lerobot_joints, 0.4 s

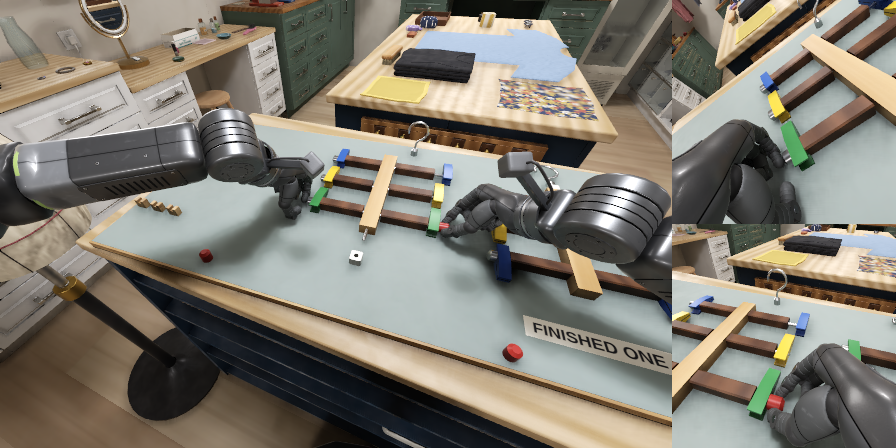R joints 72 54 -56 123 54 -69 86, 519 -132 31, 10 55 -83, 98 -19 0, 5, tips 16 32 124, 17 60 125, 7 46 63, -10 43 56, -22 41 51. L joints 109 47 -96 110 66 -64 60, 550 146 16, 0 -6 -100, -98 18 -1, 8, tips 18 -31 107, 18 -64 108, 7 -44 74, -10 -40 66, -22 -39 59. Torso joints 186. Base. Camera 159 12 390, 69 11 -72, 14 -99 -2
{"right_j1.pos": 72.3, "right_j2.pos": 54.2, "right_j3.pos": -56.0, "right_j4.pos": 122.9, "right_j5.pos": 54.0, "right_j6.pos": -68.7, "right_j7.pos": 86.3, "right_grip.pos": 6, "right_thumb_x.pos": 16.4, "right_thumb_y.pos": 32.2, "right_thumb_z.pos": 124.2, "right_index_x.pos": 16.6, "right_index_y.pos": 59.5, "right_index_z.pos": 125.4, "right_middle_x.pos": 6.5, "right_middle_y.pos": 45.6, "right_middle_z.pos": 62.6, "right_ring_x.pos": -9.9, "right_ring_y.pos": 43.2, "right_ring_z.pos": 55.6, "right_little_x.pos": -21.7, "right_little_y.pos": 41.4, "right_little_z.pos": 51.0, "left_j1.pos": 108.9, "left_j2.pos": 47.1, "left_j3.pos": -96.4, "left_j4.pos": 109.8, "left_j5.pos": 66.5, "left_j6.pos": -64.4, "left_j7.pos": 60.3, "left_grip.pos": 8, "left_thumb_x.pos": 17.8, "left_thumb_y.pos": -30.7, "left_thumb_z.pos": 106.8, "left_index_x.pos": 17.8, "left_index_y.pos": -63.6, "left_index_z.pos": 107.7, "left_middle_x.pos": 6.5, "left_middle_y.pos": -43.5, "left_middle_z.pos": 73.8, "left_ring_x.pos": -9.8, "left_ring_y.pos": -40.2, "left_ring_z.pos": 66.1, "left_little_x.pos": -21.5, "left_little_y.pos": -38.6, "left_little_z.pos": 59.4, "t1.pos": 186.2, "forward.pos": 0.0, "left.pos": 0.0, "turn_left.pos": 0.0}

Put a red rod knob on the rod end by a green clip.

{"right_j1.pos": 73.6, "right_j2.pos": 53.3, "right_j3.pos": -56.5, "right_j4.pos": 122.5, "right_j5.pos": 54.3, "right_j6.pos": -70.9, "right_j7.pos": 85.7, "right_grip.pos": 10, "right_thumb_x.pos": 16.4, "right_thumb_y.pos": 29.7, "right_thumb_z.pos": 124.4, "right_index_x.pos": 16.4, "right_index_y.pos": 62.8, "right_index_z.pos": 124.9, "right_middle_x.pos": 6.5, "right_middle_y.pos": 45.2, "right_middle_z.pos": 63.0, "right_ring_x.pos": -10.3, "right_ring_y.pos": 42.7, "right_ring_z.pos": 55.7, "right_little_x.pos": -21.2, "right_little_y.pos": 41.1, "right_little_z.pos": 51.4, "left_j1.pos": 109.0, "left_j2.pos": 46.3, "left_j3.pos": -96.4, "left_j4.pos": 109.2, "left_j5.pos": 66.9, "left_j6.pos": -65.3, "left_j7.pos": 60.6, "left_grip.pos": 8, "left_thumb_x.pos": 17.9, "left_thumb_y.pos": -30.8, "left_thumb_z.pos": 106.8, "left_index_x.pos": 17.8, "left_index_y.pos": -63.5, "left_index_z.pos": 108.1, "left_middle_x.pos": 6.5, "left_middle_y.pos": -43.9, "left_middle_z.pos": 73.7, "left_ring_x.pos": -9.9, "left_ring_y.pos": -40.2, "left_ring_z.pos": 65.4, "left_little_x.pos": -21.3, "left_little_y.pos": -38.6, "left_little_z.pos": 59.5, "t1.pos": 186.2, "forward.pos": 0.1, "left.pos": -0.1, "turn_left.pos": 0.0}
